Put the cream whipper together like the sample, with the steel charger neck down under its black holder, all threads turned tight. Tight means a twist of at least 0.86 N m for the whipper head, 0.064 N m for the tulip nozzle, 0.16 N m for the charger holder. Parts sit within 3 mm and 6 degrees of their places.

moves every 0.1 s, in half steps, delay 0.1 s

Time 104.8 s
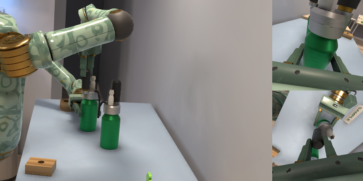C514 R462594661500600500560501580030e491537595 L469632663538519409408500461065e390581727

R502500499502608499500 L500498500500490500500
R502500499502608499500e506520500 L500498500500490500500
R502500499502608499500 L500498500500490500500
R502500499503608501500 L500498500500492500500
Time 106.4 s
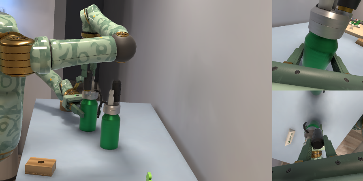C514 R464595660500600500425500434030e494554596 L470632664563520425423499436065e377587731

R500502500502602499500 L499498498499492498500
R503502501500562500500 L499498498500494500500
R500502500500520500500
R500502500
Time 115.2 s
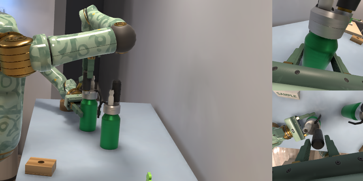C514 R463595661500600500557500418038e493546595 L469632664553519417416500446065e382584731

R496498501500384500500 L497498497500510500500
R496498499500384500500 L497498497500510500500
R498498501500384500500 L497498499500510500500
R496498501500384500500 L497498499500510500500
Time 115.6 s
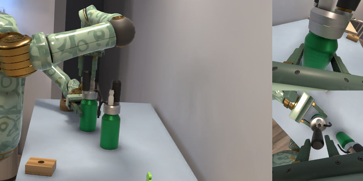C514 R462595661500600500600500493038e492541595 L469632664546519413412500453065e385582730

R496498501500382500500 L499498498500510500500
R496498499502384499500 L499498498500510500500
R497500499501384497500 L499498498500510500500
R498500501499382498500e497492499 L497498499500510500500
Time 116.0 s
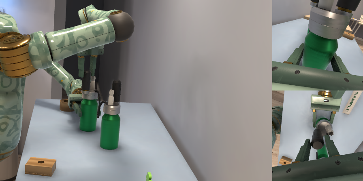C514 R462595661500600501567500574038e491538595 L469632663539519410408500461065e388582728

R496498501499384498500 L497498499500510500500
R496498501499384498500 L497498499500510500500e520492491
R498498501499384498500 L497500499500510500500
R498498501498382501500 L499500498500510500500
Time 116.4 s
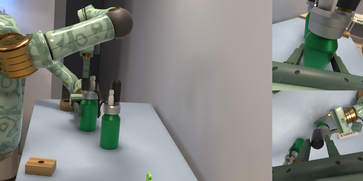C514 R461595662500600501484499599038e490535595 L468632663531519407405500468065e392581727

R498500501498382501500 L497498499500512500500
R498500501499384498500 L497500499500510500500
R498498501501392497484 L499500498500508500500
R496498499500434500500 L499500498500506500500
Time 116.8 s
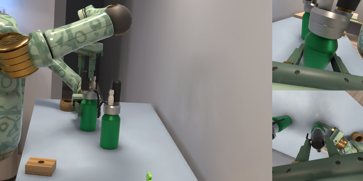C514 R461595662500600500413500549038e489533595 L468632663524519405403500476065e395580724

R497500499500478500500
hold
R500500500500508500500
R500500500501548502500 L499500498500496500500
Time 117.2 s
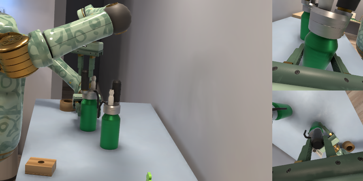C514 R461595662500600501405500532030e489532595 L468632663522519404403500478065e396581724

R499500498501590502500 L501500497500492500500
R499500498501606502500 L501500497500490500500
R499500498501610502500e508518499 L500500500500488500500
R501500497501610502500 L501500497500488500500
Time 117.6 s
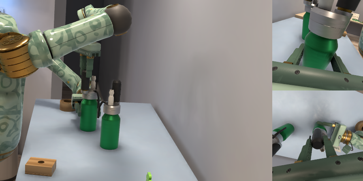C514 R461595662500600500446500584030e489533595 L468632663527519406404500472065e395581725

R501500497501610502500 L501500497500490500500
R501500497503610501500 L501500497500490500500
R502500499503610501500 L502498499500490500500
R502500499503610501500 L502500499500490500500
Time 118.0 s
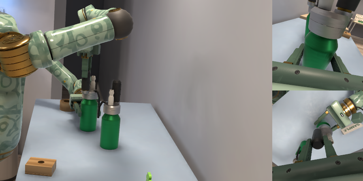C514 R461595661500600499527500596030e490536595 L468632663535519408406500465065e391581727

R502500499503610501500 L500500500500490500500
R500500500503610501500 L500500500500490500500
R500500500502610499500 L500498500500490500500
R501500497502610499500 L499498498500490500500
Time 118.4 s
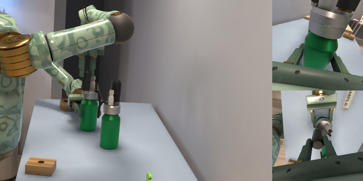C514 R462595661500600500590500544030e491539595 L469632664541519411409500458065e388582728

R501500497501610502500 L499498498500490500500
R501500497500610500500 L499498498500492500500
R501500497500610500500e505522503 L499498498502492499500
R502500499501610502500 L500498500500490500500
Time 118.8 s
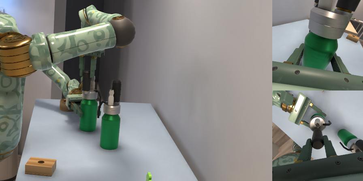C514 R462595661500600500592500462030e492542595 L469632664548519414413500451065e385583730

R502500499502610499500 L500498500500490500500
R500502500502610499500 L500498500502490499500
R500502500503610501500 L500498500502490499500
R502500499503610501500 L500498500500492500500
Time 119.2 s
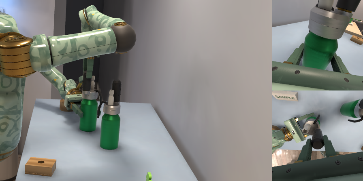C514 R463595661500600500542500409030e493546595 L469632664554519418416500445065e382584731

R502500499503610501500 L501498497500492500500
R502502499503610501500 L501498497500490500500
R502502499503608501500e503532503 L500498500500490500500
R502502499503610501500 L500498500500490500500
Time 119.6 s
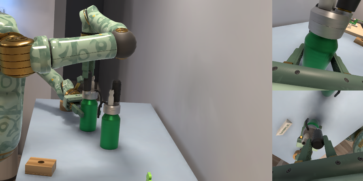C514 R463595660500600500460500409030e494551596 L470632664559519422420500440065e379586731

R502502499502608499500 L500498500500490500500
R500502500500596500500 L499498498500492500500
R500502500500580500500 L497498499500494500500
R500502500502560499500 L499498498500494500500
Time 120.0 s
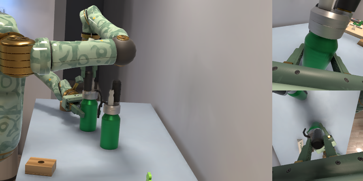C514 R464595660500600500404500472030e494556597 L470632664565519426425499434065e376588731

R500502500502540499500
R500500500500522500500
L498498501500498500500
hold
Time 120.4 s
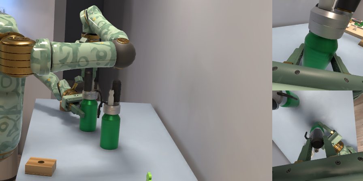C514 R464595660500600500400500497030e494559597 L470632664566520427426499433065e375589731

hold
R500500500500500500510 L498498501500498500539
R500500500500500500508
hold
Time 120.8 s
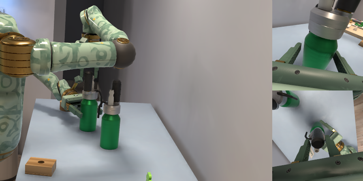C514 R464596660500600500400500497040e494559597 L470632664567519428427499432100e375589731

hold
R499488498 L494500506
R499468498 L481500519
R497448497 L465498535e467482515
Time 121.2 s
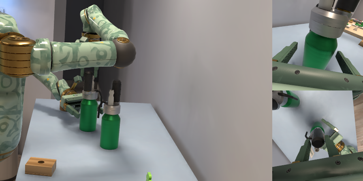C514 R464594660500600500400500497038e494558597 L469632665567520428427499432104e374589732

R492438490 L452498552e454474519
R486440471 L447496557e447474519
R478450446 L449490555e449472517
R476462439 L453484549
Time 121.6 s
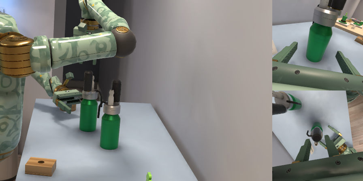C514 R462581656500600500400500497038e494550596 L458631677567520428427500432104e364584736

R479468448 L457476543
R485478467 L461480540
R494490487500500500500 L461494540
L472502530
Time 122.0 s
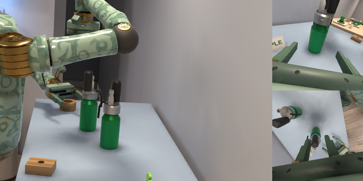C514 R458575646500600500400500497038e495546590 L449627687567520428427500432104e353578738

L488502514
hold
R499500498
L499500498
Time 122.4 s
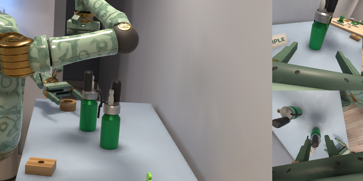C514 R458575646500600500400500497038e496546590 L446628690567520428427500432104e349577738

hold
hold
L499500498
hold
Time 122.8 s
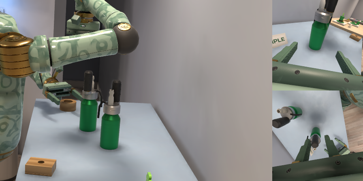C514 R458575646500600500400500497038e496546590 L446628690567520428427500432104e349577738

L500500500
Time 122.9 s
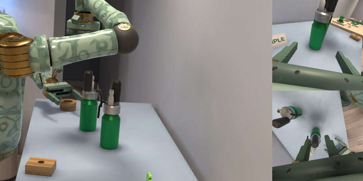C514 R458575646500600500400500497038e496546590 L446628690567520428427500432104e349577738

hold
hold
hold
hold
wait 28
done
